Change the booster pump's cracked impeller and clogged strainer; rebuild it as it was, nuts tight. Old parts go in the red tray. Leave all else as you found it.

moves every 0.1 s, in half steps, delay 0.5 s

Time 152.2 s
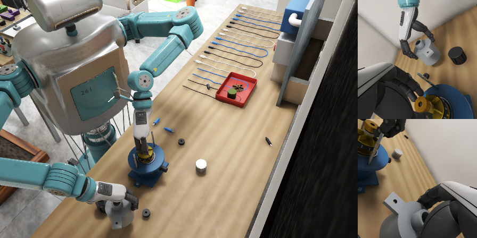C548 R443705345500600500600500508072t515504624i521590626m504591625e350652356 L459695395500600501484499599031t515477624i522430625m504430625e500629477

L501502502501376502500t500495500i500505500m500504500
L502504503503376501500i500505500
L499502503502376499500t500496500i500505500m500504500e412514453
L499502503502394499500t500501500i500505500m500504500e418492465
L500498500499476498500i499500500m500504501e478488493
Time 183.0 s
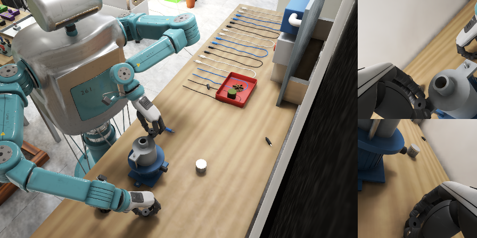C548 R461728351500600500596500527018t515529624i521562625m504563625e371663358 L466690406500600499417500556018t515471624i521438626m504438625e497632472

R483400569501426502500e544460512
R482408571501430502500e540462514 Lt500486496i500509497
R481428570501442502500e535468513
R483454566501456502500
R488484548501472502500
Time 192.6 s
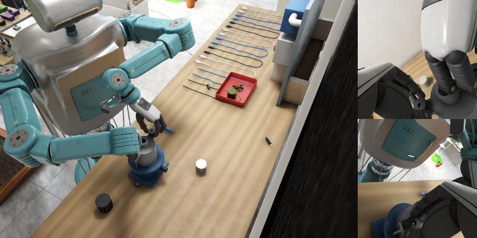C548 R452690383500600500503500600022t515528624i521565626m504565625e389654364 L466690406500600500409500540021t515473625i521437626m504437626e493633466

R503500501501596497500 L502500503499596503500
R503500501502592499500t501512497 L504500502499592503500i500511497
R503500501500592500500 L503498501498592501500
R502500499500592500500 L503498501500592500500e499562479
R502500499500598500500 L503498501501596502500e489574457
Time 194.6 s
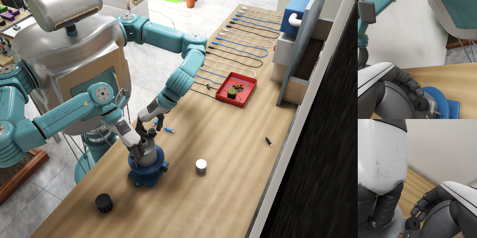C548 R454690384500600500567500425028t515525624i522568625m504568625e377645360 L466690407500600500594500533030t516476624i522430626m504430625e505655480

R499498498502402499500m501501500 L498500497500402500500e496508486
R500498500499400498500 L498498497500400500500m500499500e488518463
R500500500499396498500e545534507 L499498496500394500500m500501500
R499500498500392500500t500503500i499497500m500497500 L501500497499390498500t500496500i500502500m500504500
R499500498500386500500t500505500i499496500m500496500 L501500497499386498500t500495500i500504500m500505500
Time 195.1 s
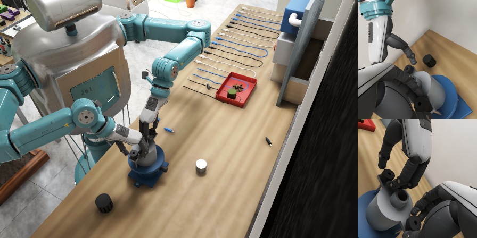C548 R453690384499600500600501501030t515524624i522569625m504569625e362648356 L466690407501600501537499593030t516476624i521431625m504431625e510648491

R499500498500380500500i500496500m500496500 L501500497499380498500t500495500m500506500e440456412
R502500499500376500500t500504500i500496500m500496500 L501500497502378499500t500496500i500504500m500506500e424414416
R500500500500398500500t500504500i500495500m500501501 L502498499501398497500t499496500i500504500m500506500e422392439
R498500501498484501500t500499500i500499500m500501500 L501498502499484498500t500501500i500504500m500501499e472420497
R498502501496572501500t500506498i500498499m500499499 L499498503500570500500t500499500i500499500m500503499
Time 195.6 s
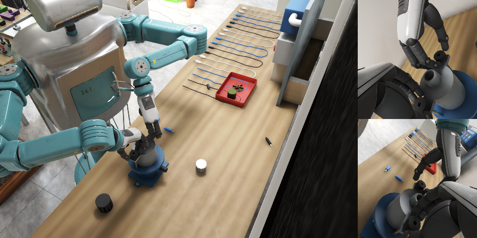C548 R452690383500600500559500580028t515525624i521568625m504568625e369654357 L466690406500600501447499585028t516474624i521432625m504432626e506647481

R499502503497616502500t500512497i500495498m500497499 L499498503501614502500t501493498i500502499m501504498
R501500502500622500500t501513496i500492497m500496499e394498462 L497500502501622502500t501487496i499506498m501505498
R501500502500616500500t502508498i500495499m500498500 L499500503499618503500t501484495i499509497m501506497
R501500502499610498500t502510497i499494498m500497499 L499498503498612501500
R503500501502604499500t502511497i499493498 L499498503498602501500t500486496m500507498
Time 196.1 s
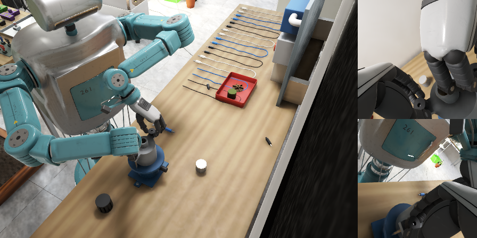C548 R452690383500600501503499600022t515528625i521565626m504566625e389654365 L466690406500600501408500540021t515472625i521437625m504436626e492629466

R503500501502596499500t501512497m500496499 L501498502498596501500
R503500501502592499500 L500498500501592502500
R503500501502592499500 L500500500500592500500
R503500501502592499500 L500500500500592500500e499564477
R503500501500598500500 L503500501500596500500e490576459
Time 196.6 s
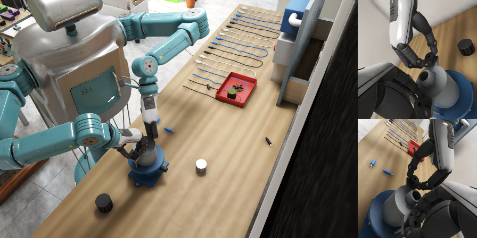C548 R452690383499600499583501556019t515530624i522564625m504564625e365653356 L466690407500600501479499598018t516470624i521436625m504436625e507635487

R503500498500608500500 L503500501501608502500
R503500498500598500500t502507498i500496499m500498499 L501500502500598500500t499492498i500505499m500503499
R502500499500556500500t500501500i500499500m500499500 L500498500500556500500t500499500i500501500m500501500
Rt500499500i500501500m500501500 Lt500501500i500499500m500499500
R499500498t500499500i500502500m500502500 L498500501t500501500i500499500m500498500
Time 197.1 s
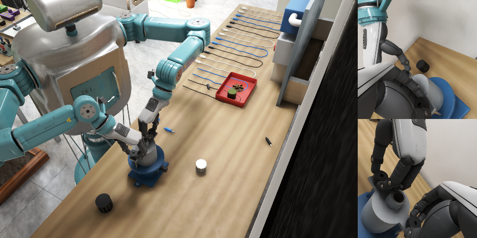C548 R453690384500600500595500468018t514530624i521563625m504564625e364648356 L466690407500600501565499576018t516470624i521436625m504437626e510646490

Rt500499500i500502500m500503500 Lt499502500i500498500m500498500
Rt500498500i500503500m500503500 Lt499502500i500497500m500497500
Rt500497500i500503500m500503500 Lt499504500i500496500m500494500
Ri500501500 Li500498500m501495499
R500500500500478500500t501498500i500501500 L500500500500480500500i500499500
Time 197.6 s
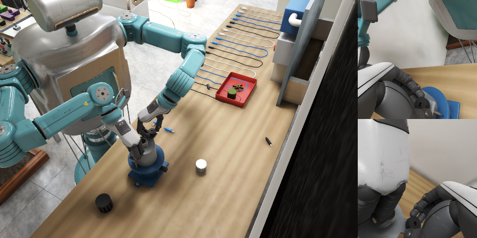C548 R453690384500600500565500424021t514528624i522564625m504565625e377646360 L466690407500600501595500532021t517472625i521435625m503436626e505654479

R498500501500434500500i500501500m500501500 L500500500499436498500
R497500502500402500500t501499500i500502500 L500500500497402499500i500499500m500501500e532476570
R498498501499396498500 L499500498497396499500m499501500
R501500497500402500500e450502492 L504502495498400501500t499500500m499499501
R499502496500404500500 L501504494499404503500m499497501
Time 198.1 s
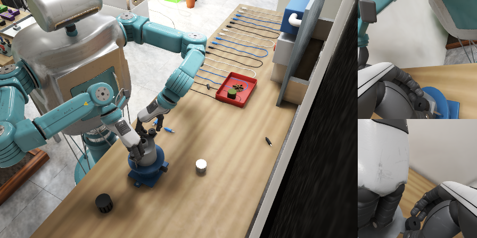C548 R453690384500600500566500425028t514525624i522567625m504569625e377646360 L466690407500600501594499533030t516476625i521431625m504430625e505654479

R499498498502406499500 L499500498499406503500m499497501e497502492
R500498500502404499500 L497498499500404500500m500499500e492524469
R501500497500400500500e539542505 L501500494500398500500
R499500498500394500500t500502500m500499500 L501498494498394501500t500497500i500501501m500503500
R497502499500388500500t500505500i500497500m500495500 L501498497500388500500t500494500i500504500m500505500
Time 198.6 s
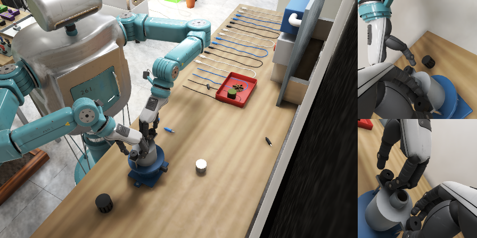C548 R453690384499600499600501497030t515524624i522569625m504570625e363648356 L466690407501600500540499592030t515476625i521430625m504431625e510647492

R500500500499380498500 L502500499500382500500t500494500i500505500m500506500e445468412
R502500499500376500500t500504500i500497500m500495500 L501502497502378499500t500495500i500506500m500506500e429428413
R500500500500382500500t500504500i500497500m500496500 L502500499502382499500t500500499i500505500m500506500e422416424
R498500501498456501500t500499500i500497500m500501500 L503498501501456497500i500506500m500501500
R498500501497550502500i500497500 L500498500499550498500t501495499i500502499m500502499e523478535
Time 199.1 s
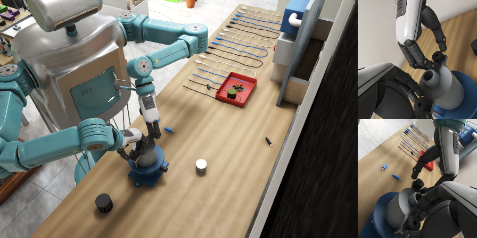C548 R452690383499600500564500577029t515525624i522569625m504569625e369655357 L466690406499600500453500588029t515475625i521431626m504431626e507647483

R498502501497608502500i500499501 L497498502500608500500t502488498i500504498m500503498
R499500503497622499500t500506499i499499500m500498500 L498498504500622500500t501484496i500507497m500504498
R504502502499620498500t501512497i499496498m500496499 L499500503500620500500t500484496i499510497m501506498e561522594
R503500501499616498500t501516496i499492497m500493498 L499500503500616500500
R501500502501608497500 L501498502500608500500
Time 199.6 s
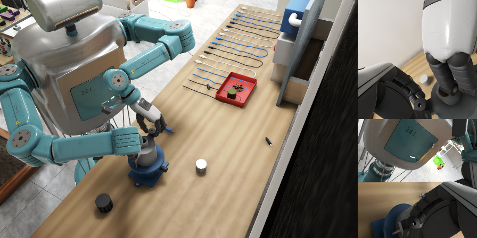C548 R453690383500600501498499600022t515528625i522565625m504564625e390655365 L466690406500600500407500536021t515473624i521438626m504437626e493634466

R503500501502600499500t501514496 L502500503499598503500m500507497
R503500501502594499500 L504500502499594503500
R503500501502592499500 L503500501500592500500
R503500501501592497500 L503500501500590500500e498552482
R504500499500596500500 L503500501500594500500e489570462
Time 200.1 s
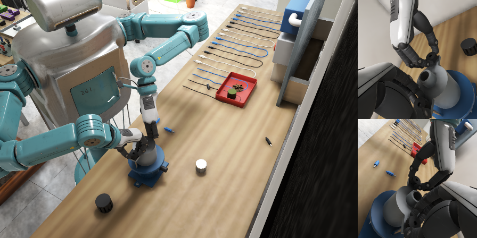C548 R453690384499600498585501552018t515530624i521564625m504563625e367655357 L466690407501600501485500599018t516470624i521437625m504436626e507637486

R504500499500604500500 L504500502500604500500
R503500498499602498500t501509498i500495499m500496499 L503500501501604502500t499490497i500507498m501504498
R502498499499566498500t500503500i500499500m500499500 L503500501501566502500t500497499i500502499m500501499
R502500499t500499500i500501500m500501500 L500500500t500501500i500499500m500499500
Ri500502500m500501500 Lt500501500i500499500m500499500
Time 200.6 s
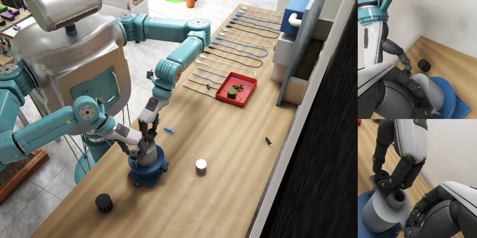C548 R453690384500600500596500471018t515531624i521564625m504563625e364651356 L466690407500600500563500578017t516470625i521437626m504437626e510647491

Rt501499500i500502500m500502500 Lt500502500i500499500m500499500
Rt501499500i500503500m500503500 Lt500502500i500498500m500498500
R500500500t501497500i500503500m500504500 Lt499506500i500495500m500494500
Ri500502500 Lt499504500m500495500
R500500500500482500500m500503500 L500500500502482499500m500497500
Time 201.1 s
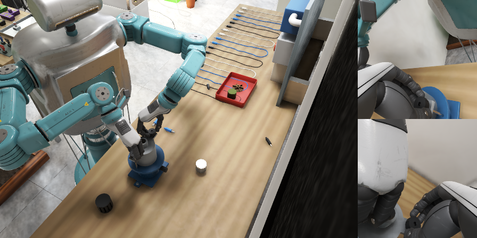C548 R453690384500600499565499424021t514528625i521564625m503564626e378649360 L466690407499600499595501531020t516471625i521435626m504435626e505655480

R498500501503438501500t500499500i500501500 L500500500502440499500
R496500501503404501500t500499500 L498500501501404497500
R496498501502394499500m501500500 L499498498499394498500e525464560
R499500498502398499500i500501501e443502490 L498500494498398501500m499498500
R499500496502400499500 L502502492498400501500m499497500
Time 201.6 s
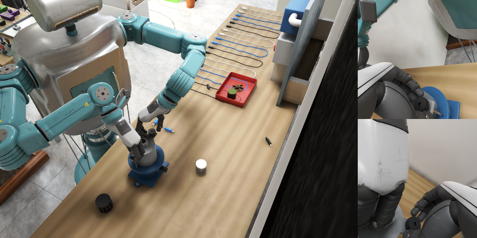C548 R454690384500600499566500425028t515525625i521568625m503569626e378649360 L466690407500600500594500533031t516476625i521430626m504430626e505655479

R499500496502402499500i500501500 L498502497500402500500m500498500e496504491
R499498498501400497500 L497496499500400500500e488522467
R500500500501396497500 L499498498498392501500
R499500498500390500500t500503500i500496500m500496500 L502500496500388500500t499496500i500504500m500503500
R499500498500382500500t500505500i500495500m500494500 L502500496499384498500t499494500i500506500m500505500
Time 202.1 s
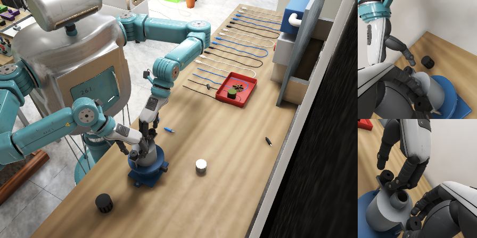C548 R453690384499600500600501497030t515524624i521570626m504570626e363651356 L466690407501600501541499591031t516476625i521430626m504431625e510649491

R500500500499378498500t500505500i500495500m500494500 L501500497499380498500i500507500m500505500e441456410
R500500500499376498500t500505500i500495500m500494500 L499500498502376499500t500495500i500507500m500505500e428416416
R499498498500392500500t501500500i500495500m500499500 L502498499501392497500t501500500i500502500m500505500e421392434
R498500501498474501500t500503499i500498499m500498499 L501498502499474498500t501497499i500503499m500501500e466420489
R498500501497564502500t500509497i499495498m500497498 L499498503500564500500t501491498i499506498m500502499
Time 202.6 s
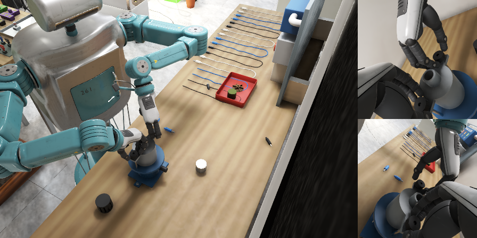C548 R452690383499600500561500579027t515526624i521568626m504568626e369656357 L466690407500600501450499586027t515474625i521432626m504431625e507649482

R498502501498614501500t501515496i499493498m500495498e396510454 L498500504501612502500t501486496i499509497m500503498
R501500502500624500500t503515496i499492498 L499498503500622500500t500486496i499511497
R501500502500620500500m500494498 L499498503500620500500t500486495i499511496m500503498
R501500502500612500500 L499498503500614500500t500487496
R501500502502604499500i500492497e440472489 L502498503499606503500m501504498
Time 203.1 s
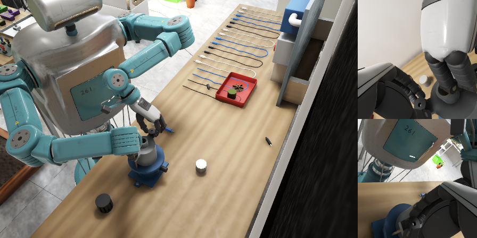C548 R452690383500600500501500600020t515528625i521563625m504563626e390655365 L466690406500600500408500539020t515471625i522437626m504436626e492631466

R501500502501598497500 L502498503499598503500
R501500502499592498500e487484499 L502498503498594501500
R501500502500592500500 L501498502498594501500
R501500502502592499500 L503498501498592501500e501562483
R503500501500596500500 L503498501498596501500e491580461
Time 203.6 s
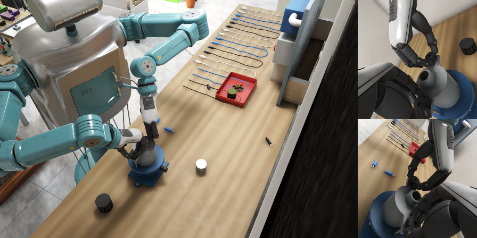C548 R453690384499600500586501550018t515530624i521563625m504563625e366655357 L466690407501600502486499599018t516469624i521437626m504436625e507635486

R503500501500606500500 L503498501501606502500
R503500501500600500500t501509498i499495499m500497499 L501498502501600502500t499492498i500508498m500502499
R502498499500560500500t500502500i500499500m500499500 L501498502498560501500t500498500i500502500m500501500
Rt500499500i500501500m500501500 Lt500501500i500499500m500499500
Ri500502500m500502500 Lt500501500i500498500m500498500
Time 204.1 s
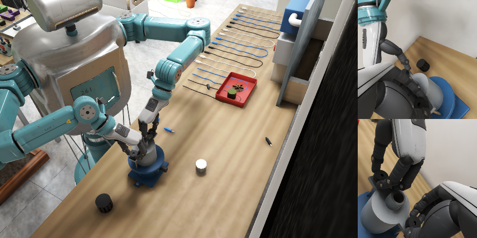C548 R453690384500600500595500469018t515530624i522563625m504563625e364650356 L466690407501600501564499577018t515469624i521437625m504436625e510646491

Rt501499500i500502500m500502500 Lt500502500i500498500m500498500
Rt501498500i500503500m500503500 Lt500502500i500497500m500498500
Rt501496500i500504500m500506500 Lt500503500i500496500m500496500
Rm500505500 Lt500503500i500496500m500498500
R500500500500482500500i500502500 L499500498500484500500
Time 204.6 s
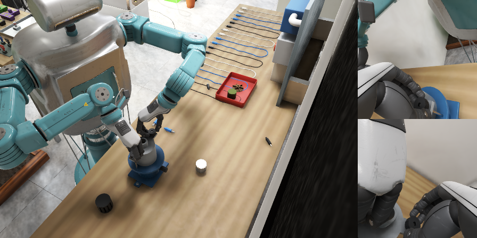C548 R453690384500600500565500424021t514528625i522564625m504564626e377648359 L466690408500600500595500532021t515471625i521435626m504435625e505654480

R498502501500440500500 L499500498502440499500t500502500
R497502502500404500500m501500500 L499502498502404499500m500499500e529476562
R497500502500396500500 L499500498497396499500
R497500499502402499500i500501500e444500491 L499500496497402499500
R501500497502404499500 L502502492498402501500m499496501
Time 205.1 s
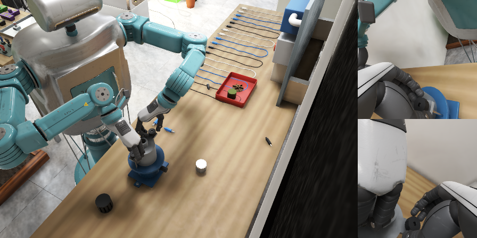C548 R453690384500600500566500425030t515524625i521569625m503570626e377648360 L466690407500600500594500533029t515475624i521430626m504431625e505654480

R501500497502404499500 L500504493501402502500m499497501e497500492
R497500499502400499500 L499500498500400500500m500499500e489524469
R499500498502398499500 L501498497500396500500
R499500498499394498500t500502500i500499500m500497500 L499498496497394499500t500498500i500504500m500502500
R499500498499388498500t500506500i500496500m500494500 L501500497499388498500t500495500i500507500m500505500
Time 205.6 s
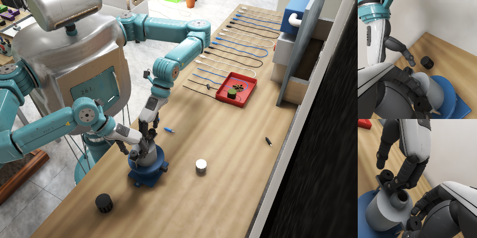C548 R453690384499600500600501496031t515524625i522570625m504570626e363650356 L466690407501600501542499591030t515476624i521430626m504431625e510648491

R500500500500380500500m500494500 L501500497500382500500t500495500i500507499m500505500e444464410
R502500499500376500500t500505500i500496500m500494500 L501500497502378499500t500495500i500507499m500505500e429422413
R500500500500382500500t500502500i500496500m500499500 L502500499501382497500t500498500i500502500m500505500e417398425
R498500501498456501500t500499499i500496500 L501498502499454498500t500501500m500505500e453412476
R498500501497550502500i500495500 L499498503500550500500t501496499i500502499m500501499
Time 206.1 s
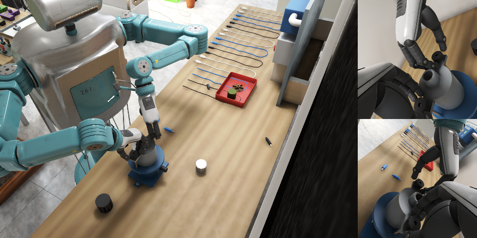C548 R452690383500600500564500577029t515525625i521569625m504569626e368654357 L466690406500600500453500588029t515475624i521432626m504430625e507648483

R498500501496608501500t499503499i499500500m500498499e399504456 L498498504501608502500t501490498i499506498m500502499
R501502502497622499500t500508499i499497499m500496499 L497500502500622500500t501487496i499508497m500502498
R503502501500620500500t501514497i499494497m500495498 L499500503500620500500t500488496i499510497m500504498
R503500501502614499500t501515496i500491497m500493498e416482481 L501498502498614501500t500487496
R501500502501606497500 L501498502499606503500i500511496
